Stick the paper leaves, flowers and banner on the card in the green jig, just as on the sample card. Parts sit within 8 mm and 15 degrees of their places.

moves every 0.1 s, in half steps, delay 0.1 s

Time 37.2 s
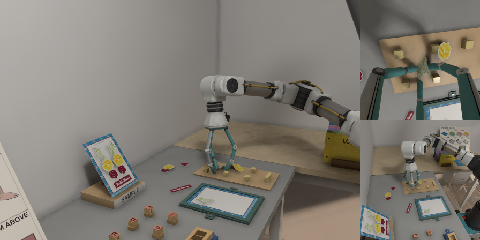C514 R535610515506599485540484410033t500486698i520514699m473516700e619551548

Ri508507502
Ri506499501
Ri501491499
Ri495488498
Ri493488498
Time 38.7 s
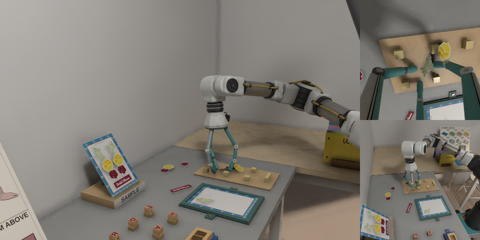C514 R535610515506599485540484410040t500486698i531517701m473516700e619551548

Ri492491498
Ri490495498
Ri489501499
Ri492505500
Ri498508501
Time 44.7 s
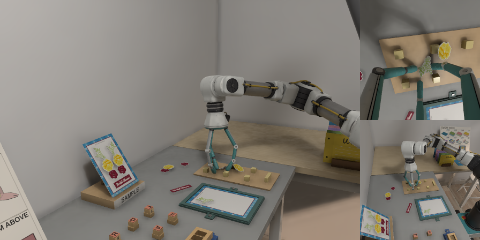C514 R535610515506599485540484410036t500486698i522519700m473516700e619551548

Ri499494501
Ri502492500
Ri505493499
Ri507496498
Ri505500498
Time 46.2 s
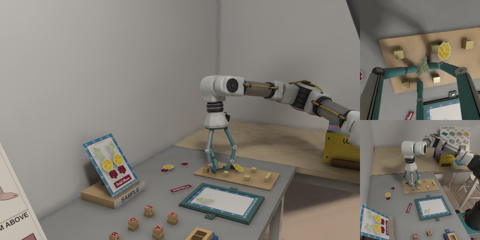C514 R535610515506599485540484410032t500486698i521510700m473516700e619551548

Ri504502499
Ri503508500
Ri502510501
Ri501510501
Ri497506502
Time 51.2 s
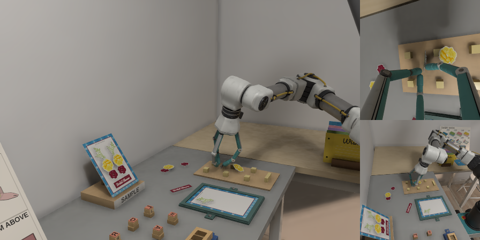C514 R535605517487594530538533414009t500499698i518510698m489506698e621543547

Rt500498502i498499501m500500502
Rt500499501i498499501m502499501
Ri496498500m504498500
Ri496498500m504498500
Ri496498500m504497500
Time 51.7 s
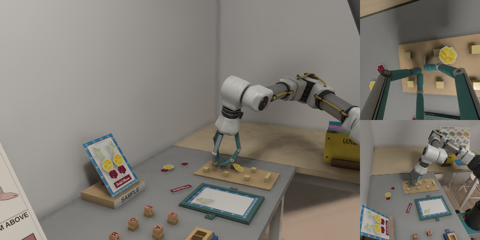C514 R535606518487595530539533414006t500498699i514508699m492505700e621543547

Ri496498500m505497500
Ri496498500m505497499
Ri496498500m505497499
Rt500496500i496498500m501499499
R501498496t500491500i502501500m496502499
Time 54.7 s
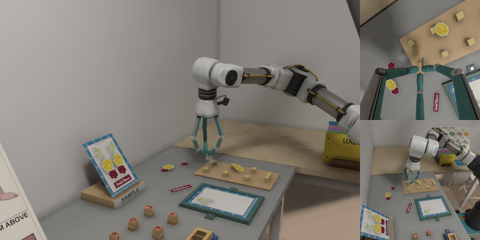C514 R521593513500598521501521402007t500490698i509505698m492505698e606534537

R404512464543574528500e401462396
R404520466541572531500e403470391
R407526468540568535500e408482390
R421534471536558534500
R435542479529546529500
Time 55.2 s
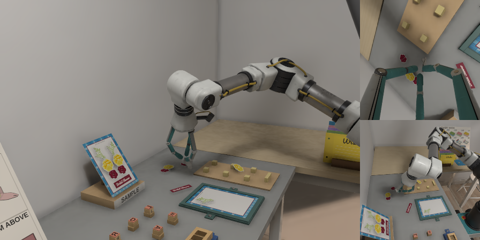C514 R503596508501588547451541423012t500488700i511506699m489506700e587527517

R459540484520530521500
R478536491
hold
R499510497
hold
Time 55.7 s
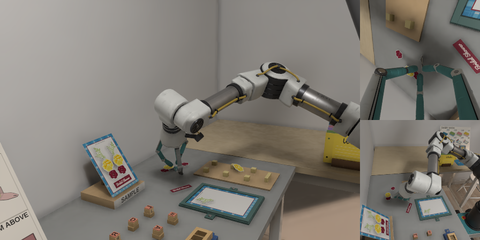C514 R496603507500582557434543438012t500488700i511506699m489506700e577530508

hold
hold
hold
hold
R501510496
R501522496498500499500
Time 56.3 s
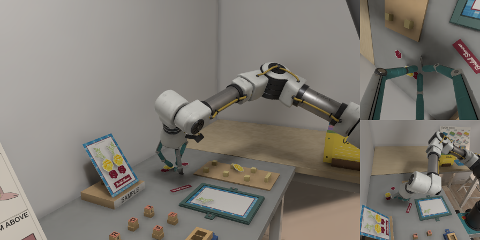C514 R496603507500583557434543438012t500488700i511506699m489506700e577531508

R501524492492500499500
R500520489481500499500
R500512489470500501500
R502508494459500501500
R502510501448500501500e529528557
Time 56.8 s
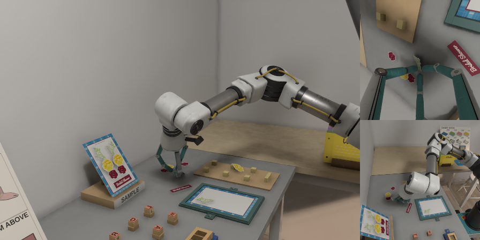C514 R496607505500587550434538435012t500488700i511506699m489506700e578533510

R502510505442500501500e530532559
R501508509440500500500
R501506509444500499500
R500506506452500501500
R500504504462500504500
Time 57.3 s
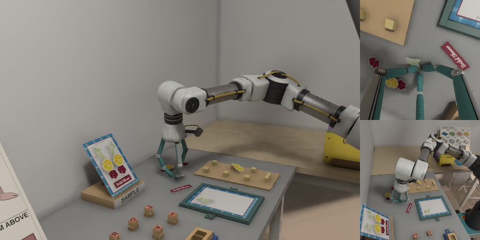C514 R496610504500599515434512426012t500488700i511507699m489506700e584539521

hold
hold
hold
hold
R501494496500494500500t500497500i502501500m497502500
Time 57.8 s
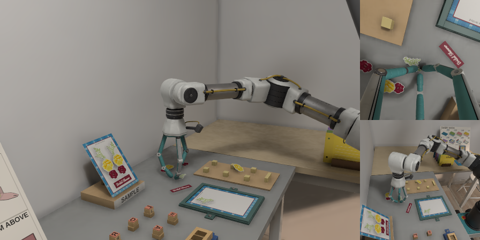C514 R496611504498600499434498425012t500488700i511507699m489506700e587542526

R503484497500484500500t500490500i507504500m493504500
R506476500500460500500t500484500i510506500m490506500
R510468502502436501500t500489500e502498501
R511470504503412499500t500497500e502502501
R511472504504400500500t500502500e501506503
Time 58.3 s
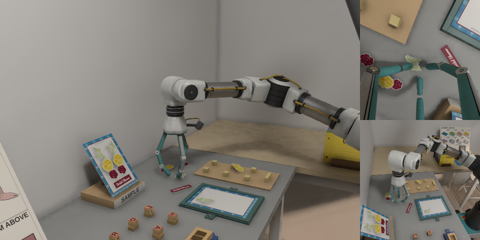C514 R496608504499600498448498415036t500473700i520512699m480512700e587542526

R513476505504392500500e500510504
R513482505503392499500e502510505
R514484503503400499500
R512490503503414499500
R508496501503434499500
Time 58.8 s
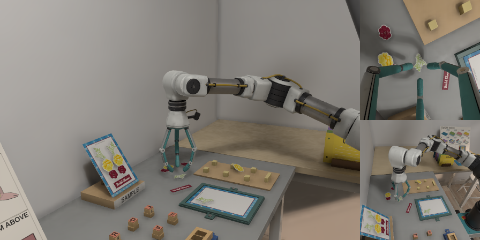C514 R499604506500600499514499401037t500475699i521513699m479512700e588543527

R506500500502454501500
R504500500500474500500
hold
hold
hold
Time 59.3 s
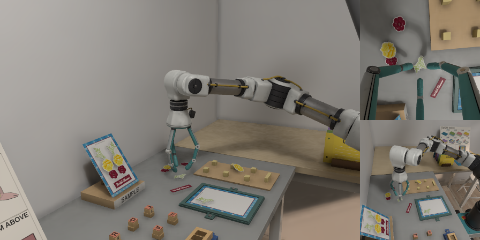C514 R500604506500600500544500410037t500475699i521513699m479512700e589544529

hold
R500514496
R500528496
R501538498
R501536498e499516504
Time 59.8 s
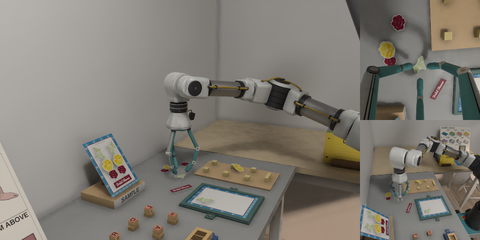C514 R500607506500600500544500410037t500475699i521513699m479512700e589545529

R501528498e497516503
R501520496e497510501
hold
R501504498
hold
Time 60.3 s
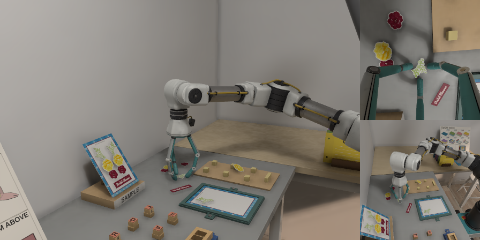C514 R500612506500600500544500410037t500475699i521513699m479512699e589547530

hold
Rt500505500i496497500m504497500
hold
Rt500505500m504497500
Rt500505500i496498500m504498500
Rt500500499i496498500m504498500
Rt500504499i496497499m505497499
Rt500505499i495497498m506497498
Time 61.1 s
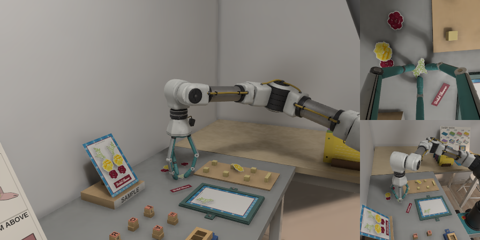C514 R500611506500600500544500410027t500480699i517510700m483510700e589547530

hold
Rt500504499i494497498m506497498
R501500498t500503499
R502492494500502500500
R506480491500510500500
R515470478500528500500
R531462459502558501500
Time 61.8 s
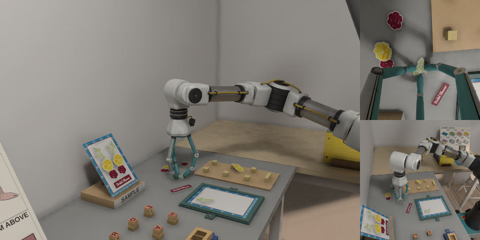C514 R500611506500600500543500410021t500484699i515508699m486509699e589547530

R546466439500586500500e518466503
R556472423500606500500e523458503
R563478417500618500500e522456500
R566482414498624499500e523458501
R567488412498628499500e520460497
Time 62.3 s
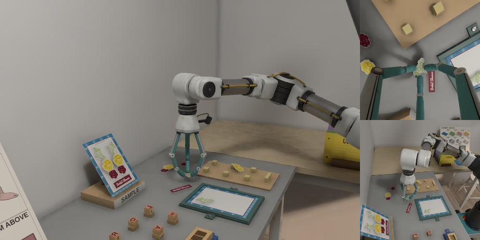C514 R508605495499600500491500400021t500484699i515508699m486509699e593540530

R567492412498628499500e516458491
R563498417499620497500e517456490
R557502426499608497500
R544506442498588499500
R532510457498564499500
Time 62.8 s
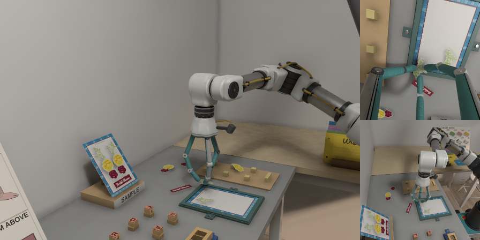C514 R520604479500600501421500439020t500484699i515508699m486509699e597530529

R519508473500540500500
R510506485
R506502491
hold
hold
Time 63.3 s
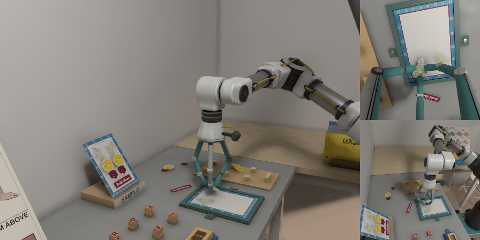C514 R524606474500600501407500464020t500484699i515508699m486509699e598528528

hold
R501504496500502500500
R501512496
R501516496
R501516496
R501514498
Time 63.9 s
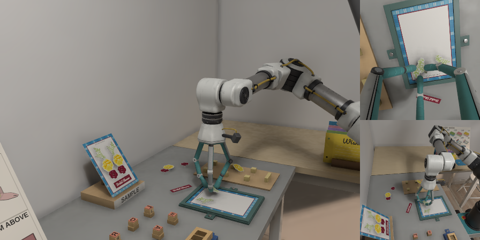C514 R524607473500600500406500465020t500484699i515508699m486509699e598528528

R501512498
R501506498500500500500
hold
hold
hold
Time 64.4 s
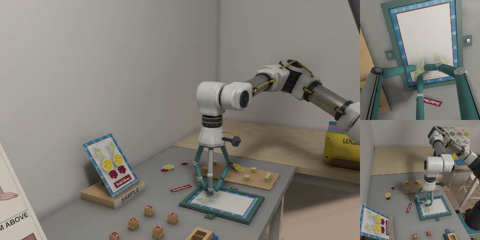C514 R524609473500600500406500465020t500484698i515508698m486509699e597530528

R499502497m504497499
Rt500499500i498499500m502499500
R501498498t500495500i503502500m497501500
R501492498t500492501i506504501m493504501
R499482504t500492501i507505501e506494502
R493470517500502500500t500495501m493504501e508490501
R482464551500504500500t500499500m497502500e517494511
R471466590500508500500m499500500
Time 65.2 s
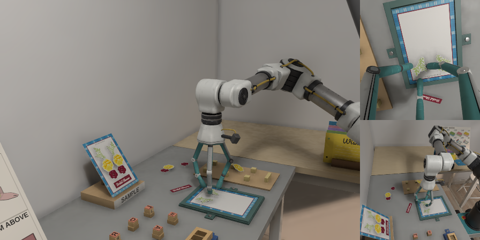C514 R524607475500600500406500465038t500475699i522513699m478513700e598529528

R460470624500510500500m501499500
R453478647500512500500
R449486656500514500500e508530523
R449490662502514501500e502526516
R449492662502514501500e494526509
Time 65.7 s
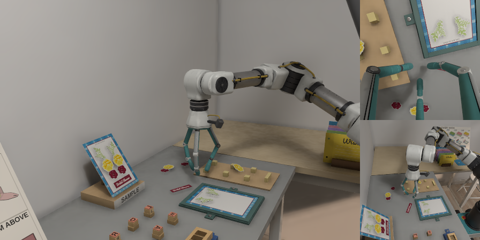C514 R515603500500600499404500472037t500475699i522513699m478512700e602531532

R450496659502514501500e481532503
R456500644502512501500e475528497
R464508623503510499500
R472510592
R481510559504506501500
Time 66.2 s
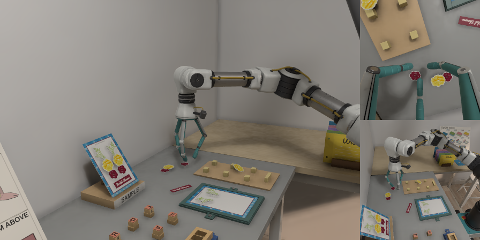C514 R506603529501600499402500480037t500475699i522513699m478512700e599536533

R489504532
hold
R499500504502500501500
hold
hold
hold
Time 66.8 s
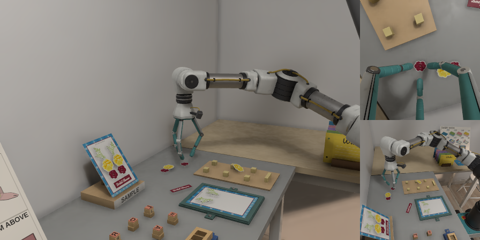C514 R505604536500600500402500482037t500475699i522513699m478512700e597538533

R501512496
R501528496
R501538496
R501536496
R501526498
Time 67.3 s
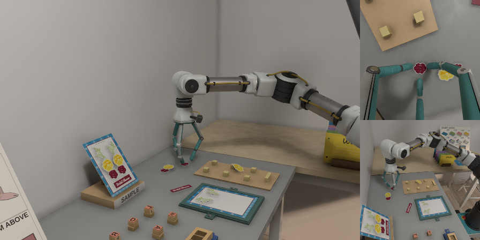C514 R505609535500600500402500482037t500475699i522513699m478512700e597540533

R501518496
hold
R501504496
hold
hold
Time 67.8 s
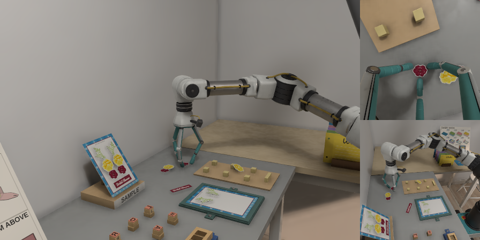C514 R505612535500600500402500482037t500475699i522513699m478512699e597542534

Rt500504500i496497500m504498500
Ri492495500
Rt500504500i496498500m504498500
Rt500504500i496498500m504498500
Rt500504500m504498500
Rt500501500m502499500
Rt500504499i494496498m506496498
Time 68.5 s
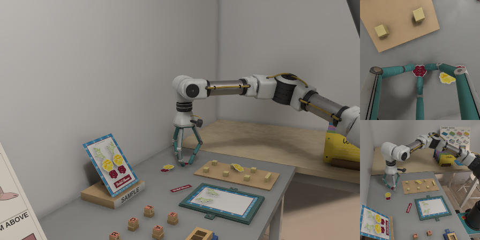C514 R505611535500600500402500482025t500481699i516509699m483510700e598542534

hold
Rt500505498i494496498m507496498
R501498498t500504499
R502492494i496498499
R505482487
R515472463e505484498
R529466427500502500500e515472500
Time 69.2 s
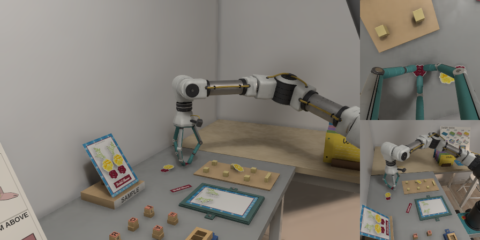C514 R505611535500600500402500482019t500484699i514507699m485508699e598541534

R542468394e526470504
R552474368500504500500e525470503
R558480353498504499500e520470499
R560482348498504499500e515470495
R562486344498504499500e509466488
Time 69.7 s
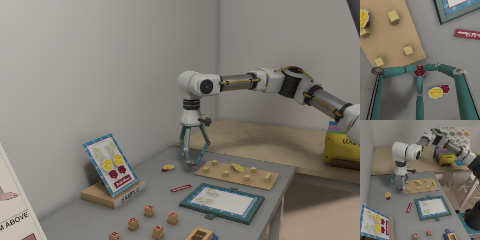C514 R512606516500600501401500484019t500484699i514507699m485508699e603535535

R562490344498504499500
R562492344498504499500
R564494345498504499500
R562496344498504499500e479468466
R564498345501504498500e475466460
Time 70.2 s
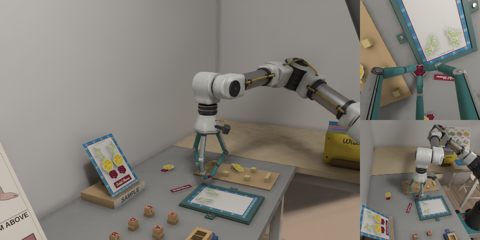C514 R523604486499600500401500486019t500484699i514507699m485508699e603528531

R558500353500504500500e473464455
R554504369498504499500
R541508396498504499500
R529510426
R518506454
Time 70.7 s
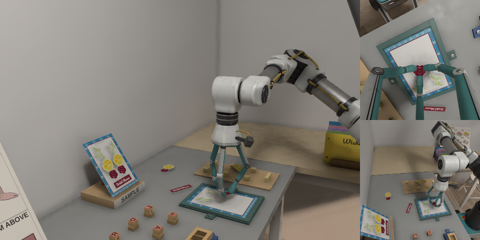C514 R534605459500600501401500489019t500484699i514507699m485508699e598521523

R512504475
hold
R502500494
hold
hold
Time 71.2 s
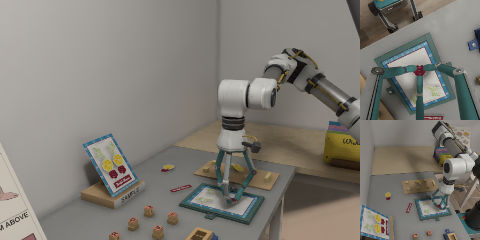C514 R536606453500600500401500490019t500484699i514507699m485508699e596520521

R499506497500504500500
R499512497500508500500
R499516497
R499516497
R501514498
R501512496
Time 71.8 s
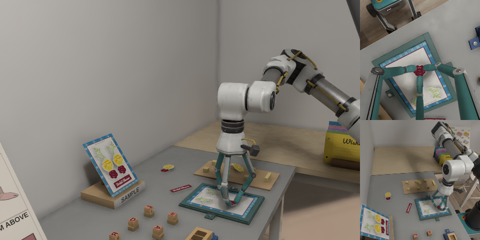C514 R536608453500600500400500493019t500484699i514507699m485508699e596521521

hold
hold
hold
hold
hold
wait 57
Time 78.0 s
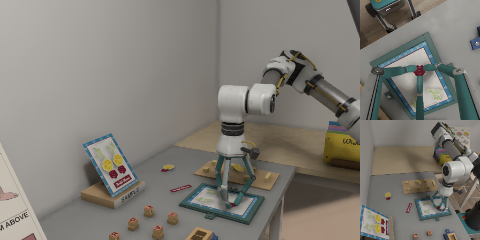C514 R536609453500600500400500493019t500485698i514507698m485508699e595521521

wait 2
R501502498t500501500i497499499m503499499
Rt500495500i502502500m498501500
R501498498t500489501i509506501m492505501
R500492500t500487501i511507501m490506501
R495482507500502500500t500491501i512508501m489507501
R486470518m495503500e513492505
R464466552500508500500t500499500i501501500m499501500
R441466589500512500500
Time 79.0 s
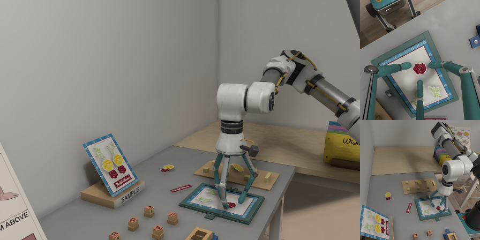C514 R535607455500600500400500494047t500471700i526515699m474515699e597520521

R419474623500518500500
R408478644500520500500e503534529
R402484655502522501500e494530519
R401486659502522501500e487530512
R398490660502522501500
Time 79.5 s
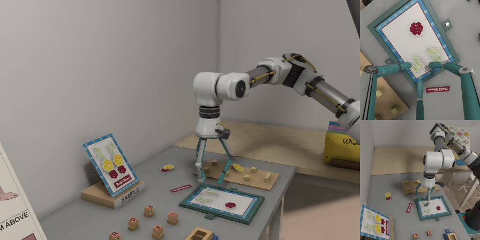C514 R521602476500600499400500505045t500471699i525515699m475515699e598524526

R398492660502522501500
R399496658502522501500e451540483
R403498653504520501500
R411502639504518501500
R424506622504516501500
